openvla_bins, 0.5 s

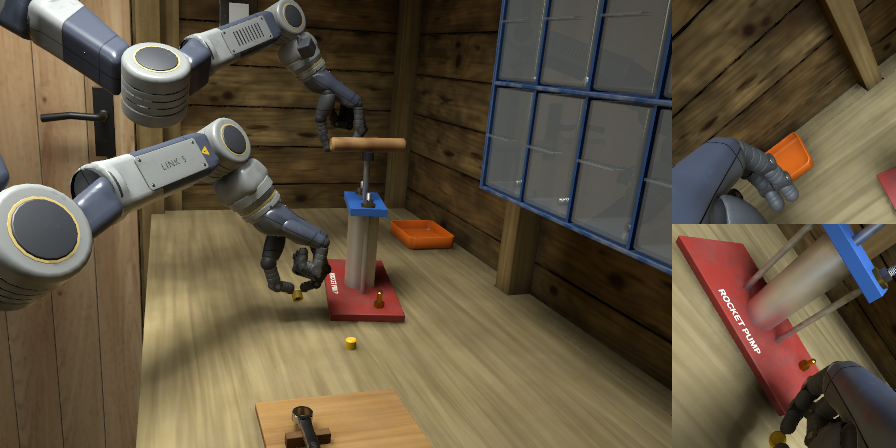R -53 102 859, 2 99 10, 91 -6 41, 3, tips 18 34 106, 18 57 108, 6 45 63, -10 42 56, -22 42 51. L 5 -146 1114, -6 96 27, -97 1 -25, 26, tips 15 -26 124, 24 -67 126, 6 -67 125, -10 -40 66, -22 -39 59. Base. Camera 377, 5 -96 -27

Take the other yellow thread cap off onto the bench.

114 118 179 186 110 154 0 128 128 128 128 128 128 128 128 128 128 128 128 128 128 128 128 128 128 128 128 128 69 128 128 128 128 128 128 128 128 128 128 128 128 128 128 128 128 128 128
